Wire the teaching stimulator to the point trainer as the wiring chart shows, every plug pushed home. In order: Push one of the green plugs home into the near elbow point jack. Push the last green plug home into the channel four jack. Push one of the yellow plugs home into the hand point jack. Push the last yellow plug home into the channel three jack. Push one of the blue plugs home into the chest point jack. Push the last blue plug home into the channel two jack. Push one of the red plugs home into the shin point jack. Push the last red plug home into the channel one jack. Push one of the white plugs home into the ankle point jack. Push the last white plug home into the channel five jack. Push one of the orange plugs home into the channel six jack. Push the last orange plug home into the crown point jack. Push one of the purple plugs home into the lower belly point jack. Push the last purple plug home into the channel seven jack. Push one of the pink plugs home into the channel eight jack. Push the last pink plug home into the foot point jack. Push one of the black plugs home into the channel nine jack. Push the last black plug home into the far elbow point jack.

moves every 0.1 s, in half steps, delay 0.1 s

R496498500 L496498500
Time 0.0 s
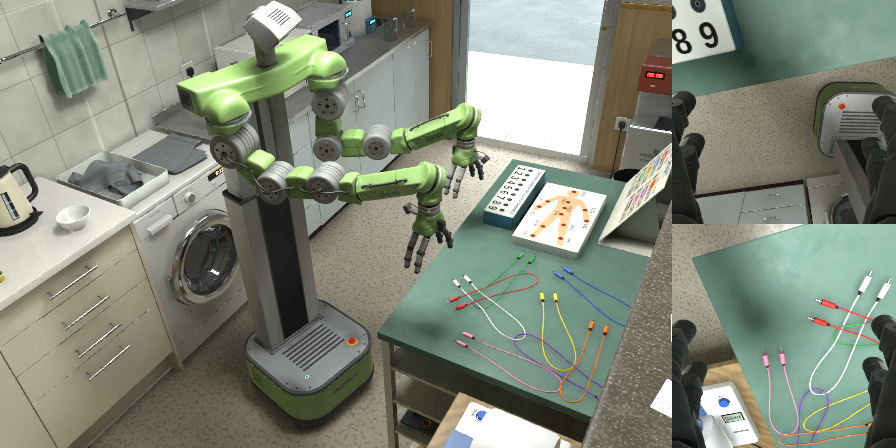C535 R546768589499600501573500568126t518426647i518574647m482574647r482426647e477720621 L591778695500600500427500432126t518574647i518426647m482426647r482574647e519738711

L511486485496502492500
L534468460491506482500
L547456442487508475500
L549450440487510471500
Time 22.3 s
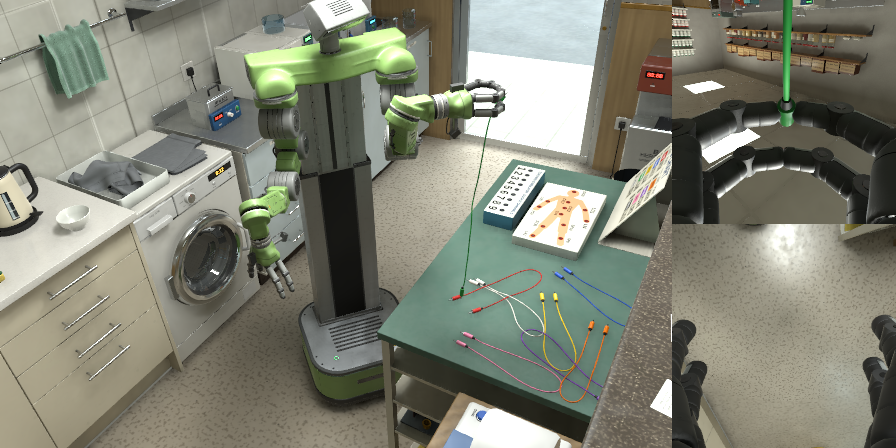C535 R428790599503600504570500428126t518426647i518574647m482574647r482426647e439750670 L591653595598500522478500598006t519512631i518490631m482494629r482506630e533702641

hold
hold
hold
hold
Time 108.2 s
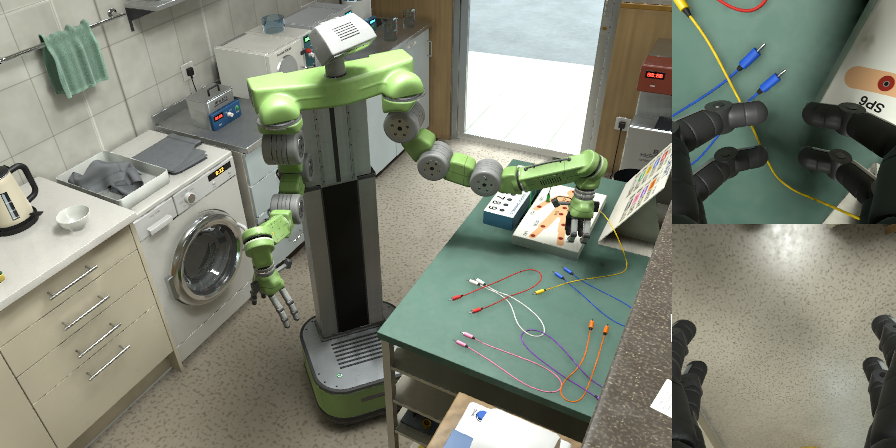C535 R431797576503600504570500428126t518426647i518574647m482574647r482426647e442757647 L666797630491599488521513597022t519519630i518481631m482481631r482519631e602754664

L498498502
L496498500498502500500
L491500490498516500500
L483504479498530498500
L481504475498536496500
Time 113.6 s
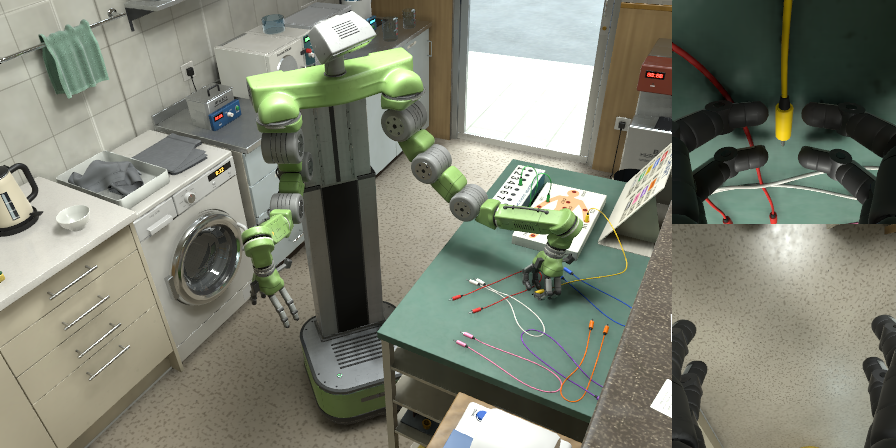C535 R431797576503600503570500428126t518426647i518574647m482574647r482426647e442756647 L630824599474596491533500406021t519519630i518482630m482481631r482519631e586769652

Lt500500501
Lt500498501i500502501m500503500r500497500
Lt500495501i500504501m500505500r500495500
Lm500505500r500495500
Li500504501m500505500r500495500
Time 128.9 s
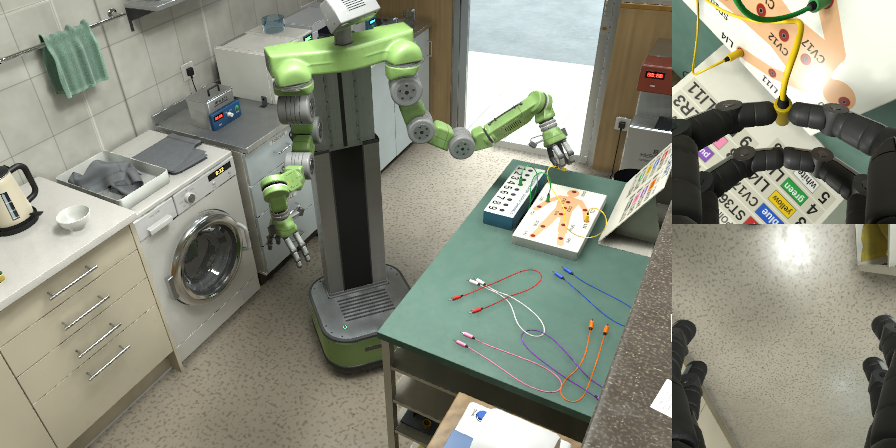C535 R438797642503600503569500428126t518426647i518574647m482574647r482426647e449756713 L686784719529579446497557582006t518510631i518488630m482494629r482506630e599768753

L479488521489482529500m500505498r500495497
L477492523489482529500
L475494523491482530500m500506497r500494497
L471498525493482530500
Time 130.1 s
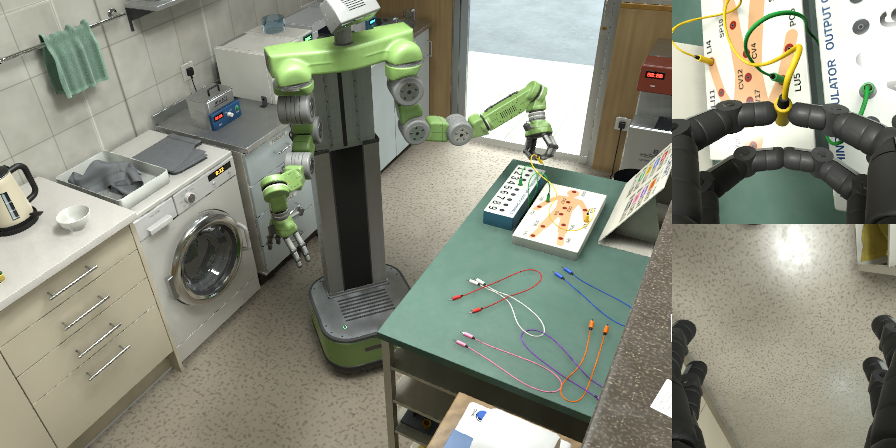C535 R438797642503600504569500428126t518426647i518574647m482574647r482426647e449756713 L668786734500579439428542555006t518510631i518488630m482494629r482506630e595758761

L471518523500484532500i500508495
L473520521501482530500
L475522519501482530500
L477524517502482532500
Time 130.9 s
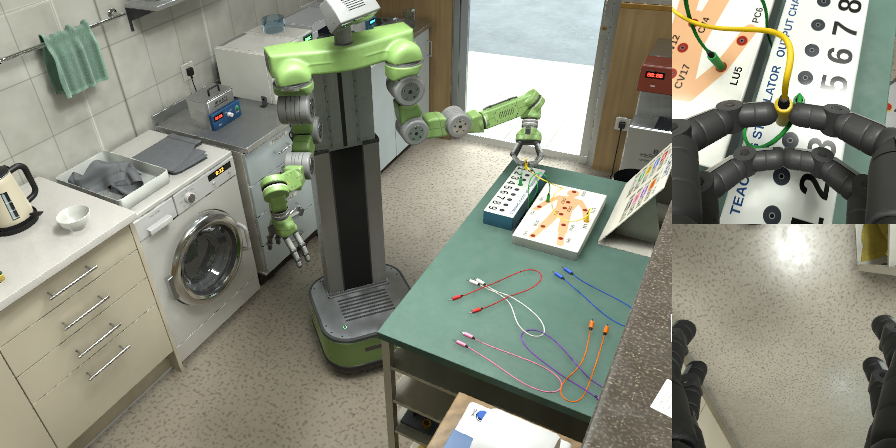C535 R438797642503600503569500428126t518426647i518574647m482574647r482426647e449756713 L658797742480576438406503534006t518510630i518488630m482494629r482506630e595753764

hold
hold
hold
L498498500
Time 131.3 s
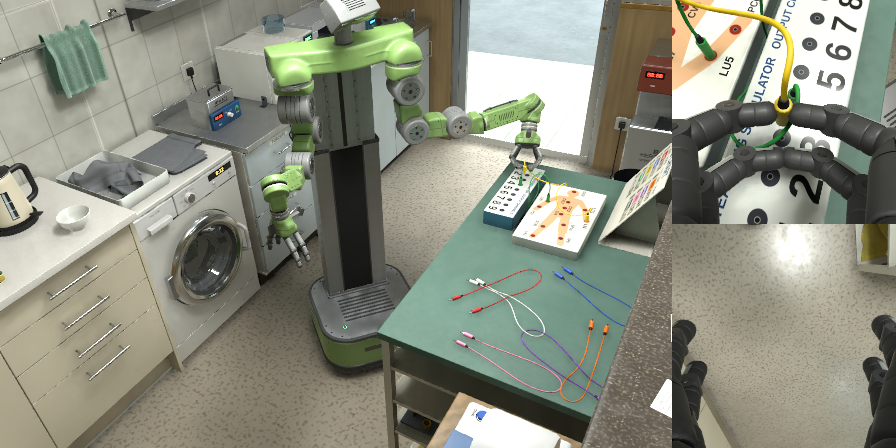C535 R438797642503600503569500428126t518426647i518574647m482574647r482426647e449756713 L657799742479576438405500532006t518510630i518488630m482494629r482506630e595753764

hold
L498498500
hold
L498498500
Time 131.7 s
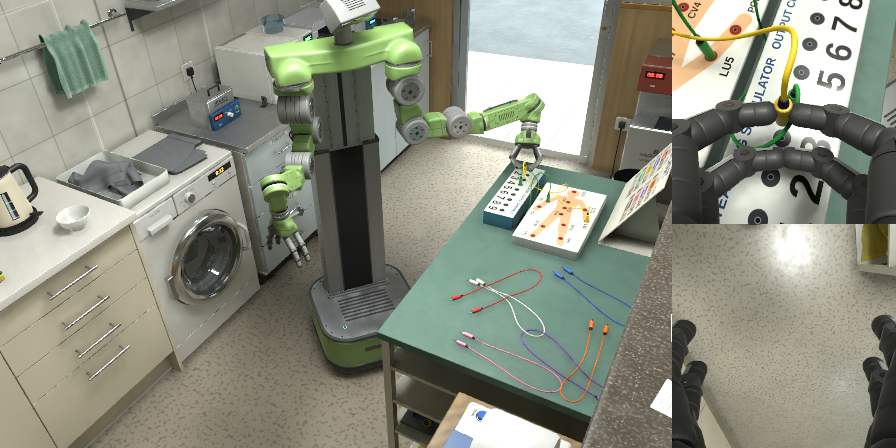C535 R438797642503600503569500428126t518426647i518574647m482574647r482426647e449756713 L657799742479576438405500532006t518510630i518488630m482494629r482506630e595753764

hold
hold
hold
L498508504
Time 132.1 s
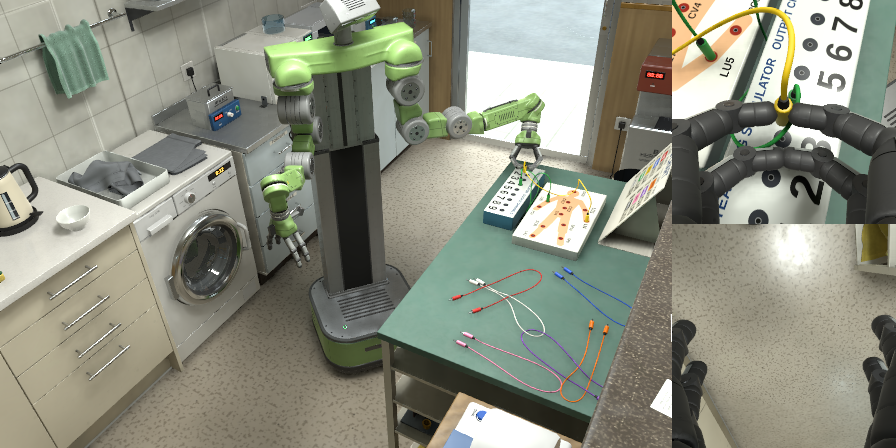C535 R438797642503600503569500428126t518426647i518574647m482574647r482426647e449756713 L657799742479576438405500532006t518510630i518488630m482494629r482506630e595753764

L498516510
L497518512
L498518510500500500500
L498520508
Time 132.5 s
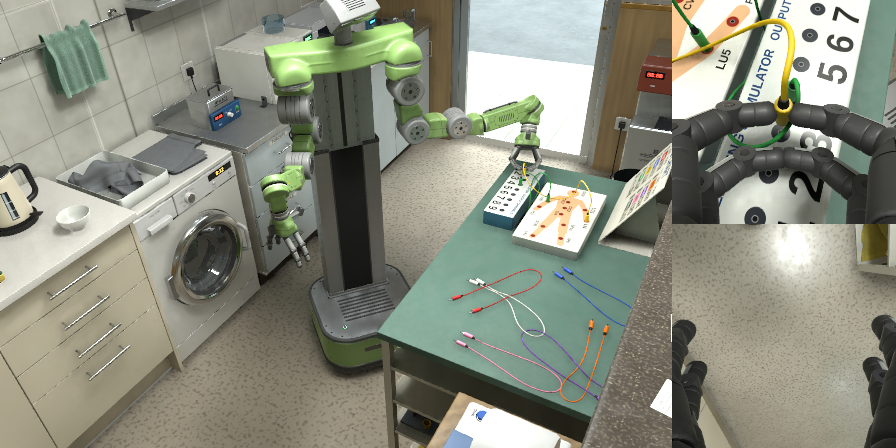C535 R438797642503600503569500428126t518426647i518574647m482574647r482426647e449756713 L657802744479576438405500533006t518510630i518488630m482494629r482506630e596755765

L500518506
L502510498500500500500
L505502488
L505498484
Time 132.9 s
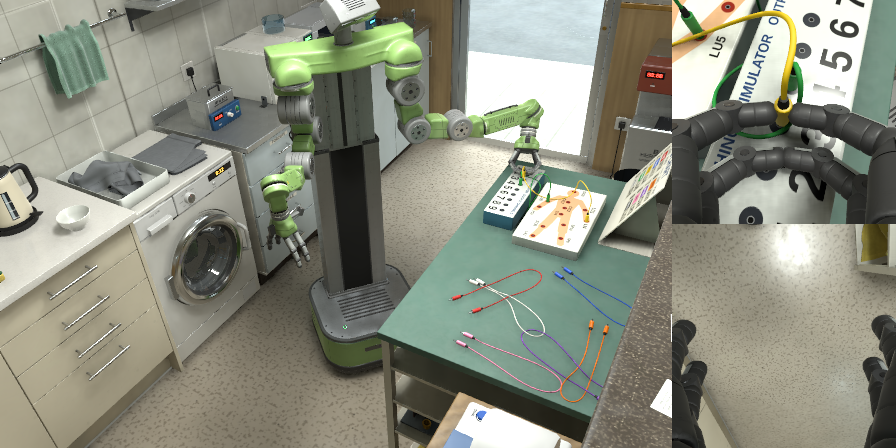C535 R438797642503600503569500428126t518426647i518574647m482574647r482426647e449756713 L658806743478575438405500533006t518510630i518488630m482494629r482506630e597757765

L505498484
L507498484
L507496488
L498492500
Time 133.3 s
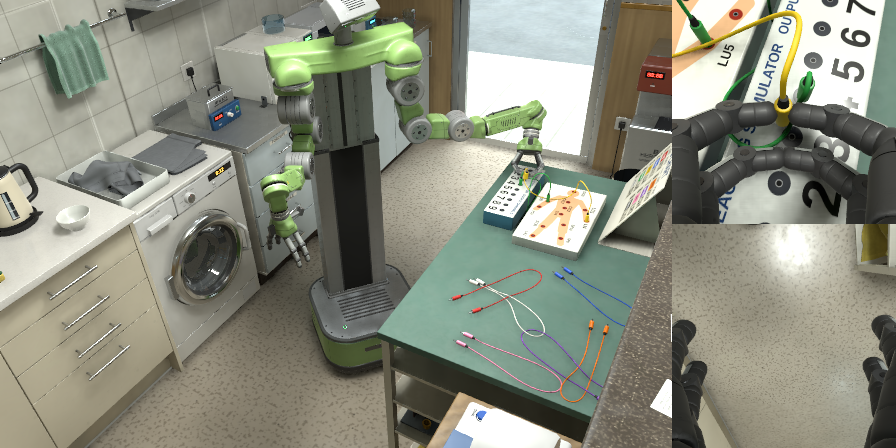C535 R438797642503600503569500428126t518426647i518574647m482574647r482426647e449756713 L660806740478575438405500533006t518510630i518488630m482494629r482506630e598757764

L491490514
L487494519
L487496519
L489500513
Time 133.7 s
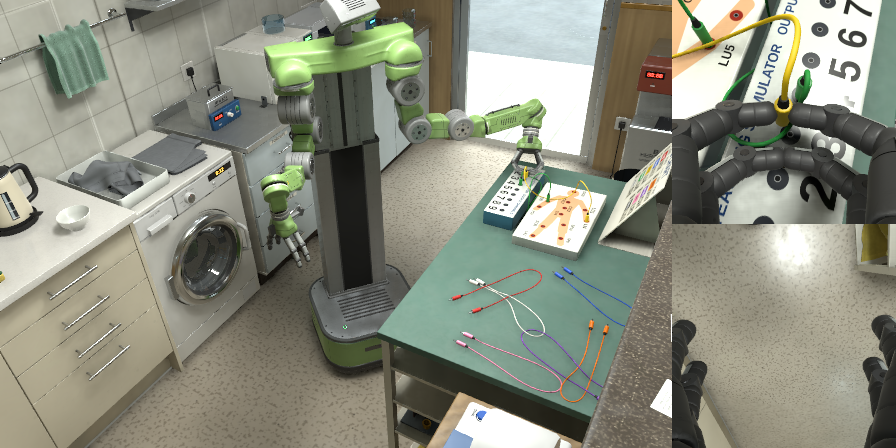C535 R438797642503600503569500428126t518426647i518574647m482574647r482426647e449756713 L658804743479575438405500532006t518510630i518488630m482494629r482506630e596756765

L496502506
hold
hold
hold
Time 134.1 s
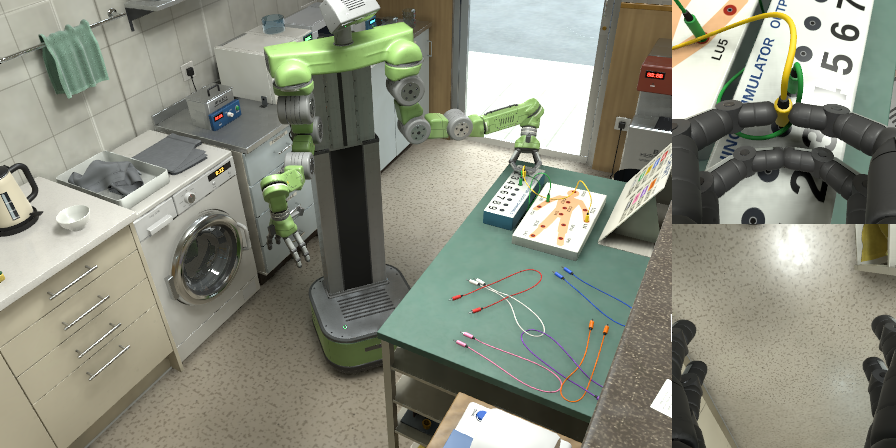C535 R438797642503600503569500428126t518426647i518574647m482574647r482426647e449756713 L658805744479575438405500532006t518510630i518488630m482494629r482506630e596756765

L498500502i500507497m500504498
L496502502t501496498i500506497r500496498
L496506502i500505498m500502499r500497499
Re500502500 L498508502502500500500t500497499i500504498r500498499e500490500
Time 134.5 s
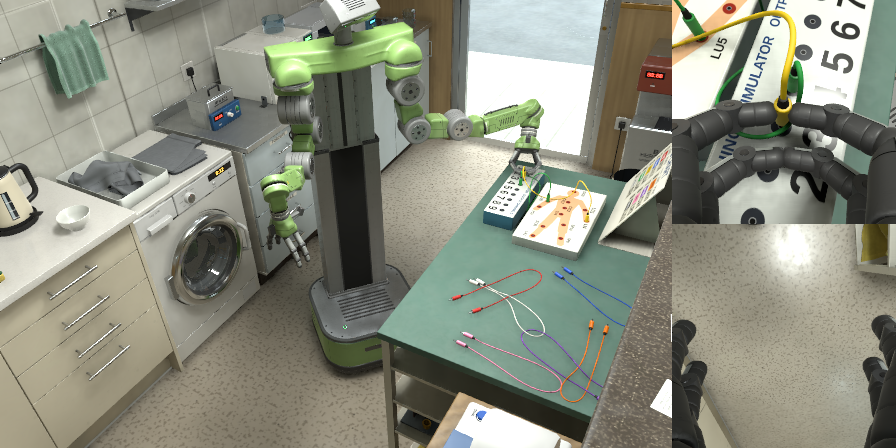C535 R438797642503600503569500428126t518426647i518574647m482574647r482426647e449756713 L658806744479575438405500532006t519510630i518487630m482494629r482506630e596757765

L500504504508500496500m500502499e496492496
L500502506516500495500i500505498m500503499
L500500506518500493500i500504499m500502500r500498499
L500498508518500493500
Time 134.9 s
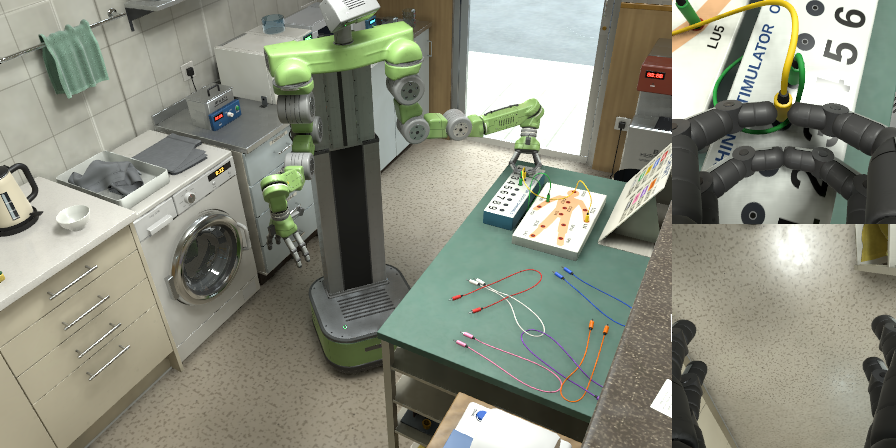C535 R438797642503600503569500428126t518426647i518574647m482574647r482426647e449757713 L658807745481582446405500533006t518510631i518487631m482494630r482506630e595756763

L500498506i500504498m500502499
L500500502504500498500
hold
hold
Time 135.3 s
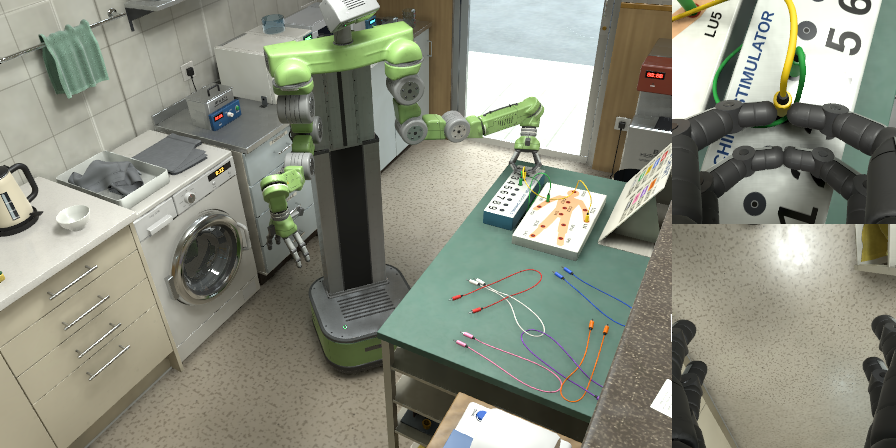C535 R438797642503600503569500428126t518426647i518574647m482574647r482426647e449757713 L659807746483585450405500532006t518509631i518487631m482494630r482506630e594757763

hold
L498498504
L500498506
hold
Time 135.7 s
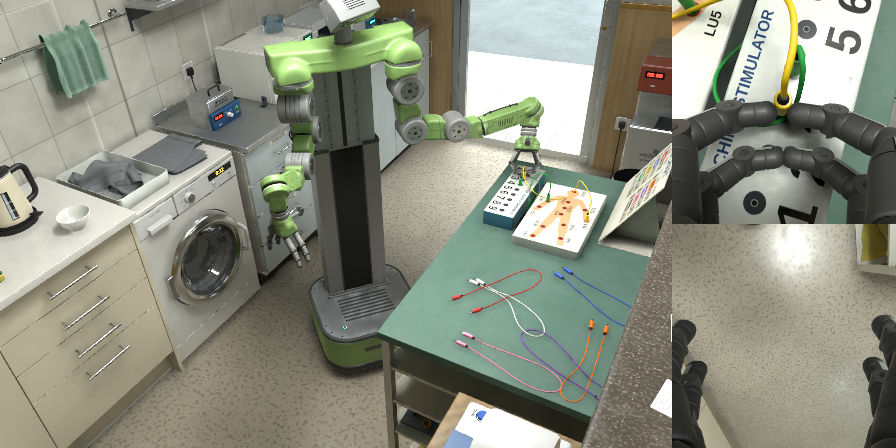C535 R438797642503600504569500428126t518426647i518574647m482574647r482426647e449757713 L659807747483585450405500532006t518509631i518487631m482494630r482506630e594757763

hold
L498498502
hold
Lt500497498i500505498m500504498r500496498
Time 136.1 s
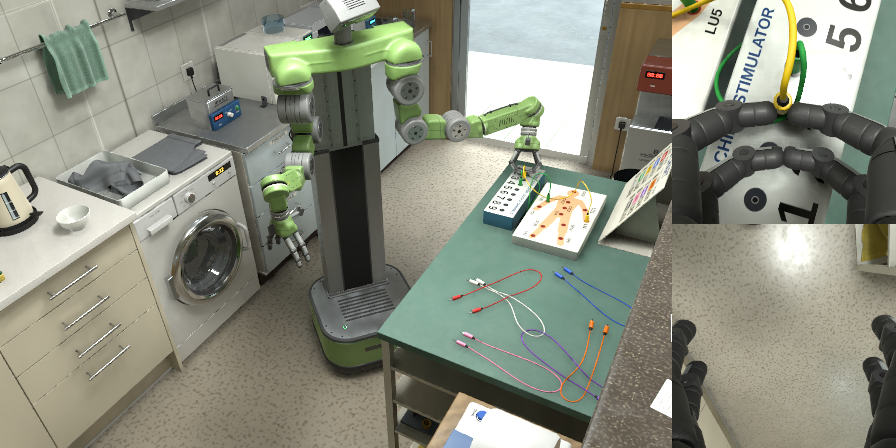C535 R438797642503600503569500428126t518426647i518574647m482574647r482426647e449757713 L659807747483585450405500532006t518509631i518487631m482494630r482506630e594756763

L498500502504500498500t500494497i500509496m500507496r500493496
L498504502510500497500t500493495i500512494m500510494r500490494
L498506502512500497500t500492495i500513493m500511494r500489494
L498508502512500497500t500490494i500515491m500513492r500487492
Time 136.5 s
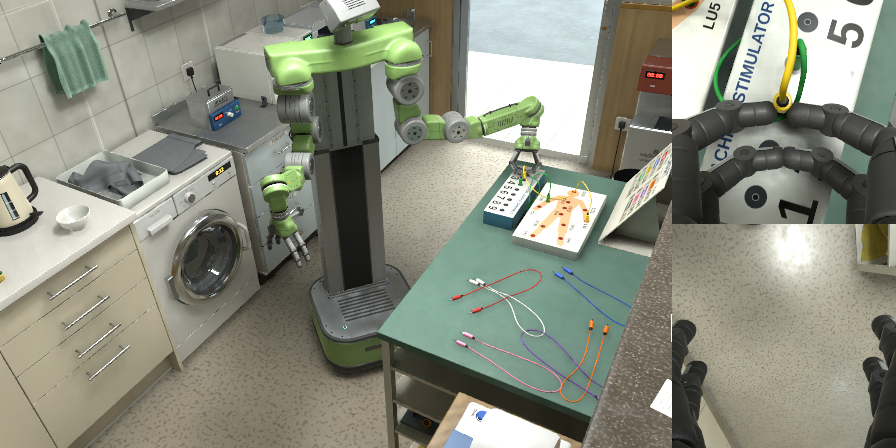C535 R437797642503600503569500428126t518426647i518574647m482574647r482426647e449757713 L659807747485588455405500532006t518509630i518487631m482494630r482506630e593757762

L498510502512500497500t500489493i500518489m500515490r500485490
L498510502512500497500t500487491i500520487m500516488r500483488
L498506500508500496500t500486490i500522486m500518487r500481486
Lt501484489i500524484m500520485r500480485
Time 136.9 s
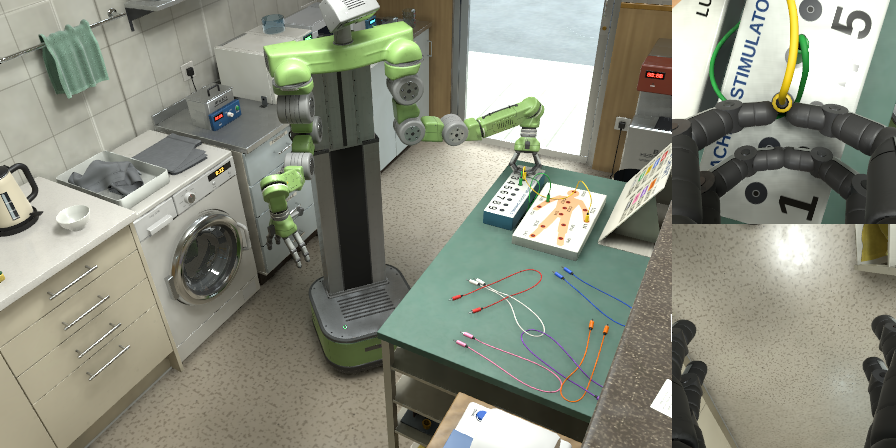C535 R437797642503600503569500428126t518426647i518574647m482574647r482426647e449757713 L659808747488592462405501533006t518509630i518487631m482495629r482505630e591759760

hold
hold
hold
L498502502r500479485
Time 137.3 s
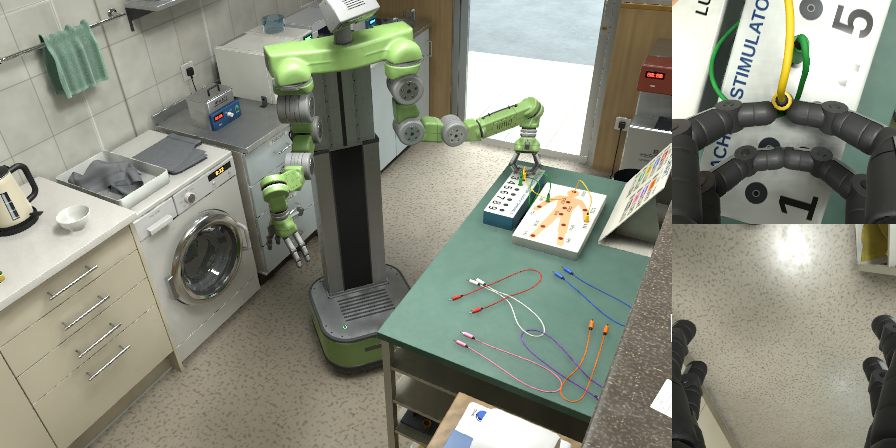C535 R437797642503600503569500428126t518426647i518574647m482574647r482426647e449757713 L659808747488592462405501532006t519509631i518487631m482495629r482505630e591759760

L498496500504500500500t499488491i500520488m500515490r500485489
L496484496514502497500t499499497i500507495m500501497r500499496
L496470492524506491500t499509499i500495499m500488501r500512500
L495464490531508488500t500511500i500492500m500485502r500514502
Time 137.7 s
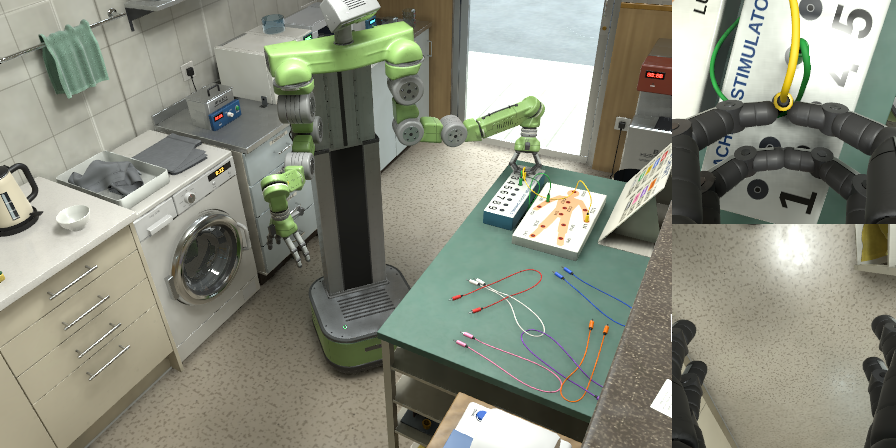C535 R438797642503600503569501428126t518426647i518574647m482574647r482426647e449757713 L659806747490595472406500534007t518511630i518489629m482493628r482508628e590759757

L493466488533510486500t500511500i500490501r500512502
L493476486535510488500t500505500i500494501m500493501
L495486486533508490500t500501499i500498500
L496506492520504493500t500499500
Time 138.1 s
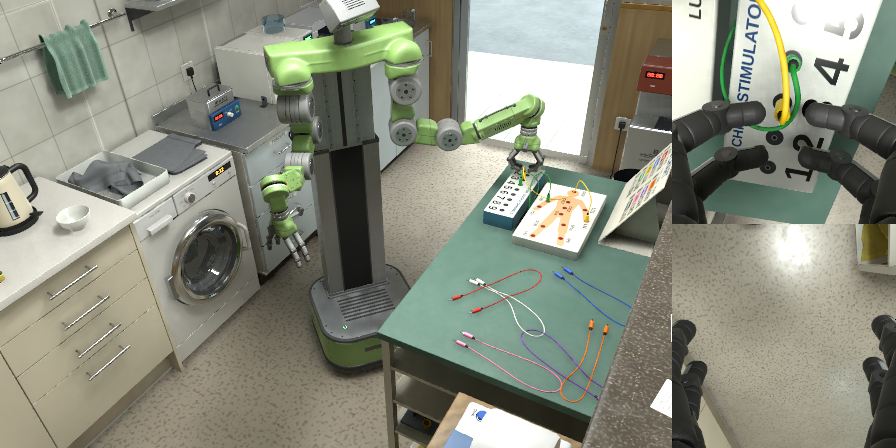C535 R437798642503600504569500428126t518426647i518574647m482574647r482426647e449757713 L658800744499600497409500541026t518521630i518479630m482480631r482519630e586760751

L498524500
L500530502
L500528502
L498530502
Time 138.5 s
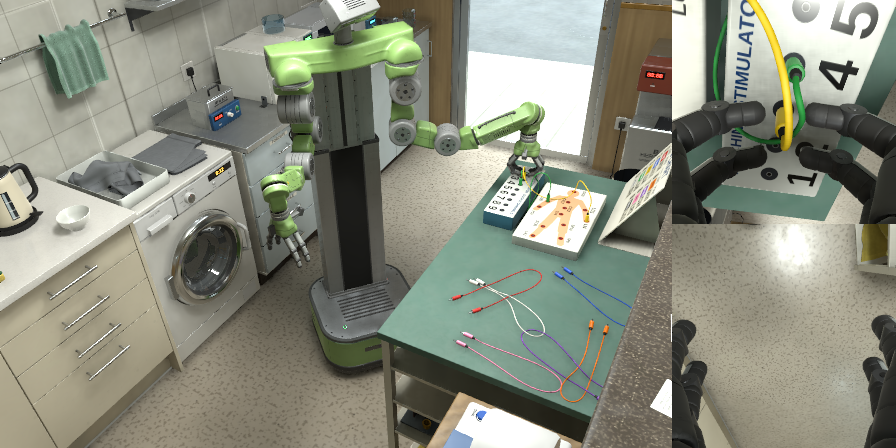C535 R438797642503600503569500428126t518426647i518574647m482574647r482426647e449757713 L658806744500600500409500541025t518520631i518480630m482480631r482520630e585764750

L498528502
L502514508
L505502516
L505500520
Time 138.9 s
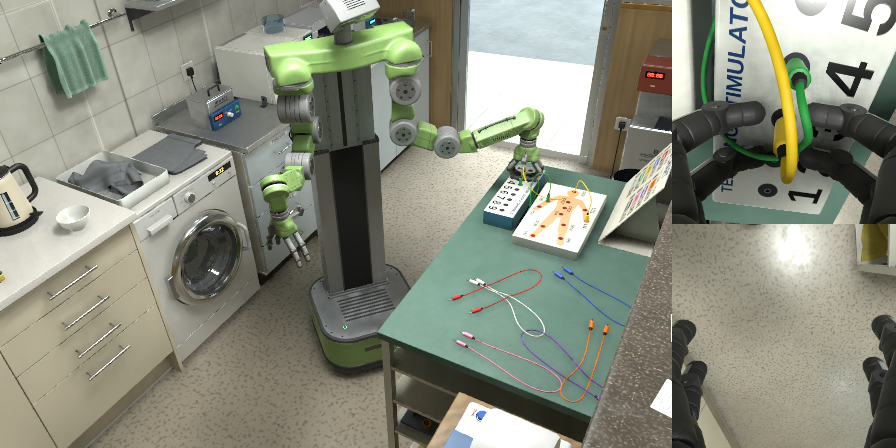C535 R438797642503600504569500428126t518426647i518574647m482574647r482426647e449757713 L659810746500600500409500541025t518520631i518480630m482480631r482520630e585766751

L505500520
L505498520
L507498520
L507498520
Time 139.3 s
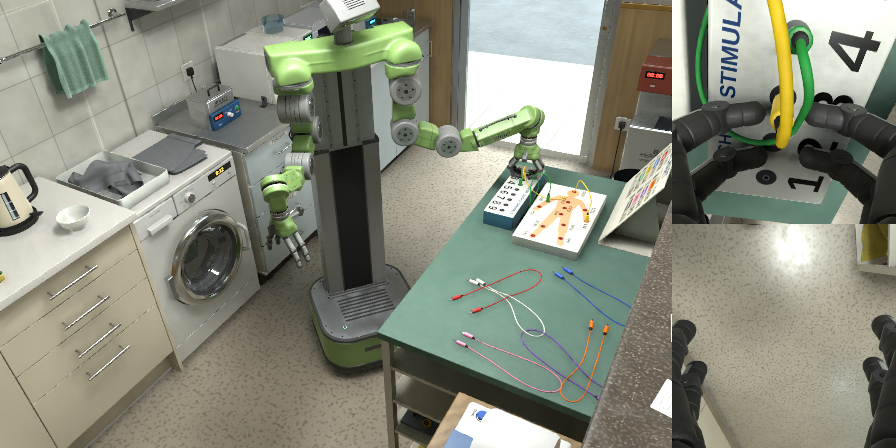C535 R438797642503600504569500428126t518426647i518574647m482574647r482426647e449757713 L661810750500600500409500541025t518520631i518480630m482480630r482520630e586766752

L505498518
L503488510
L500478504
L496474500
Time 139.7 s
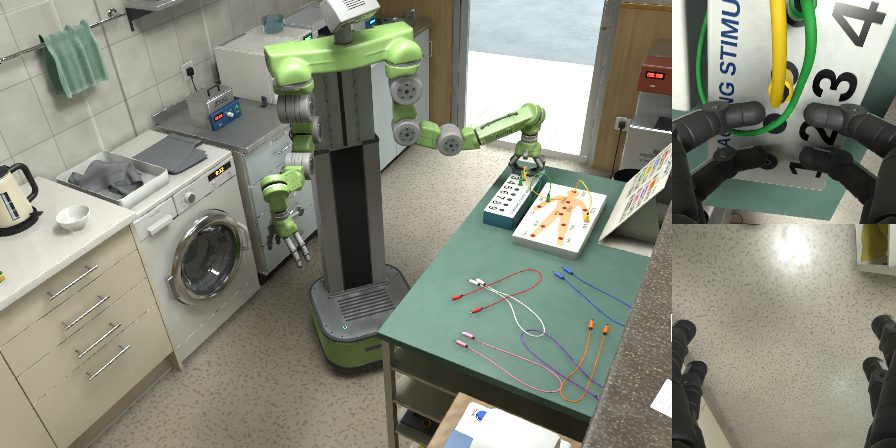C535 R438797642503600504569500428126t518426647i518574647m482574647r482426647e449757713 L662808752500600500409500541025t518520631i518480630m482480630r482520630e587764753

L496474496
L496476494
L494476496
L494476494
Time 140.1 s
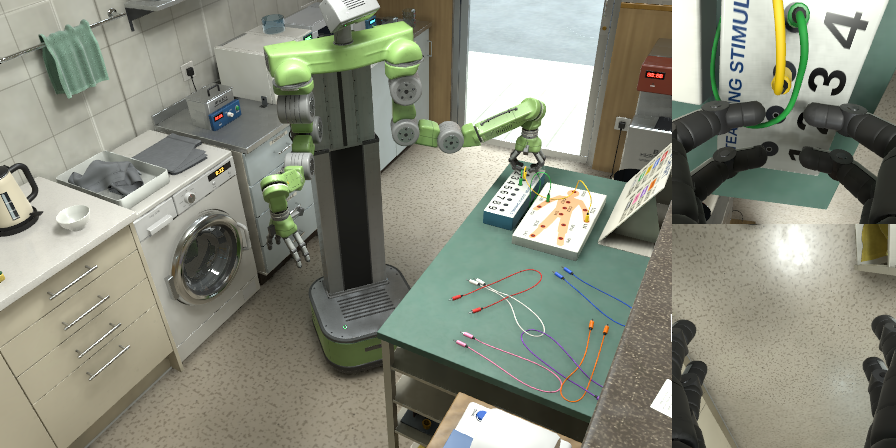C535 R438797642503600504569500428126t518426647i518574647m482574647r482426647e449757713 L661803751500600500409500541025t518520631i518480630m482480630r482520630e587761753

L494478494498500500500t500497500i500502500m500503500r500498500
L493490490488496503500t500498499i500502499m500502499r500498499
L491504490480490509500t500494497i500510496m500510496r500490496
L491508490475488511500t500498500i500503500m500502500r500498500
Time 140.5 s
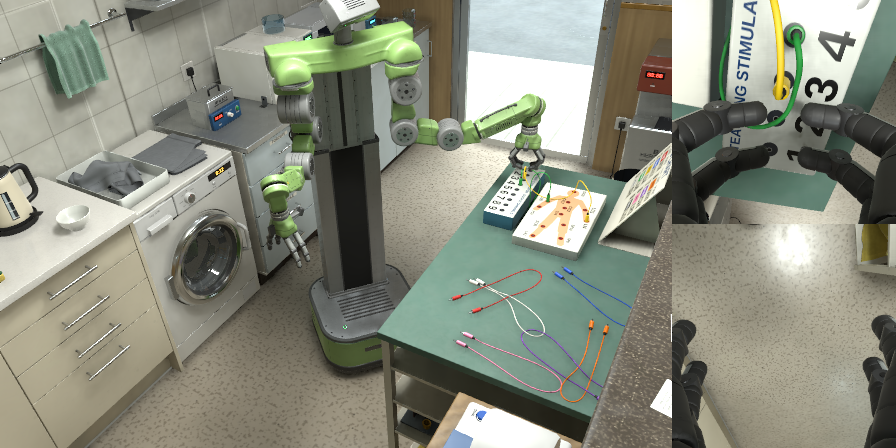C535 R438798642503600504569500428126t518426647i518574647m482574647r482426647e449757713 L660801748497600492407500538018t518517629i518483629m482484629r482516629e587758753

L491508490476488509500t500496499i500507498m500507498r500493498
L494504494484492505500t500501502i500498502m500498502r500502502
Lt500499499i500504499m500504499r500496499
Lt500501501i500497502m500496502r500503502
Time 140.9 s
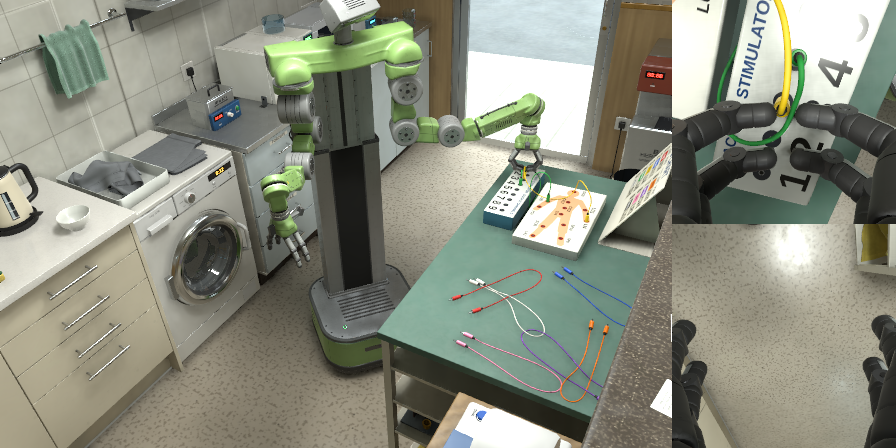C535 R438797642503600503569500428126t518426647i518574647m482574647r482426647e449757713 L659802746493598480405500532012t518515629i518487629m482488629r482512629e588757755

Lt500498501i500501502m500501502r500499502
Lt500496502i500503502m500502502r500498502
Lt500499500i500501500m500501500r500499500
Lt500495497i500507496m500507496r500493496
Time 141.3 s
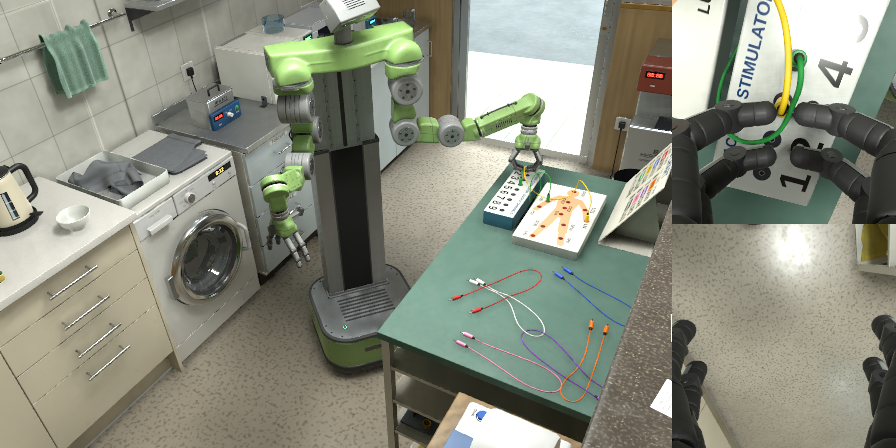C535 R438797642503600504569500428126t518426647i518574647m482574647r482426647e449757713 L659802746493598480405500532009t518513631i518488631m482488631r482512630e588757755

Lt500491494i500513492m500513492r500487492
Lt500487493i500518489m500517489r500483489
Lt500490495i500515491m500511494r500489494
Li500515491m500509495r500491495
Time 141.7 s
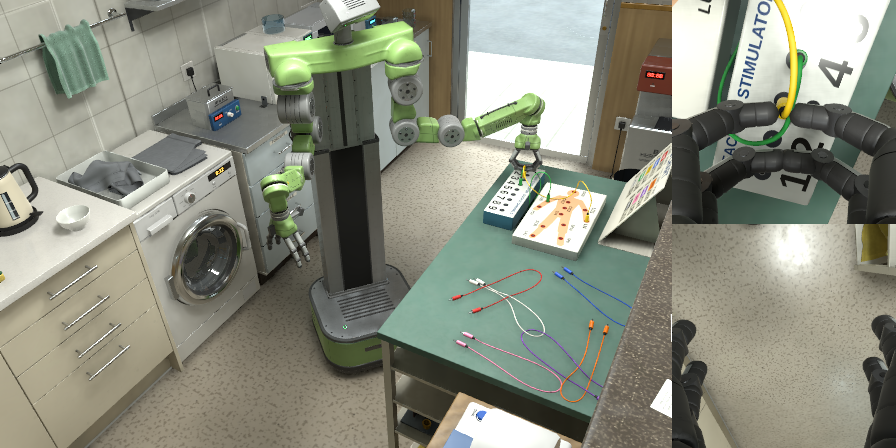C535 R438797642503600504569500428126t518426647i518574647m482574647r482426647e449757713 L659802746493598480405500532006t518510630i518488630m482494627r482505627e588757755

Lt500492496i500514492m500508497r500492497
L496512502t500493497i500513494m500506498r500494498
L496526502t500494497i500511495m500505498r500496499
L496534502t500495498i500509496m500503499r500497499
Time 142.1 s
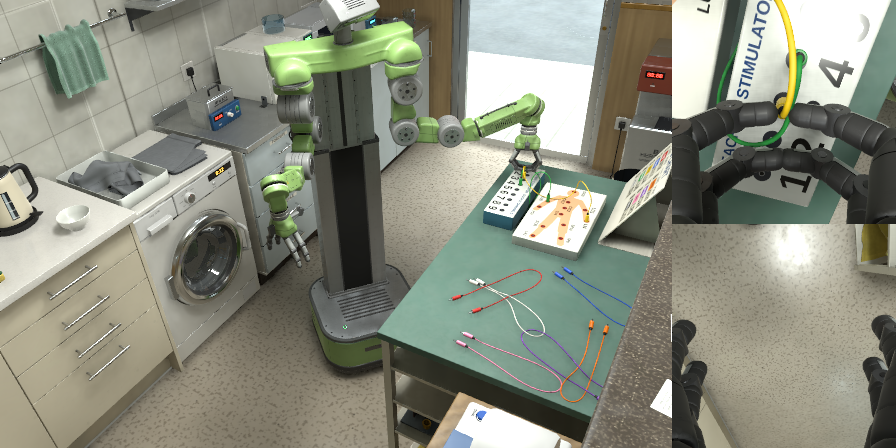C535 R437797642503600504569500428126t518426647i518574647m482574647r482426647e449757713 L659804746494598480405501532006t518510630i518488630m482494628r482505628e588758755

L494534500t500496499i500508498m500502500r500499500
L494532500i500507498m500501499
Lm500502499
hold
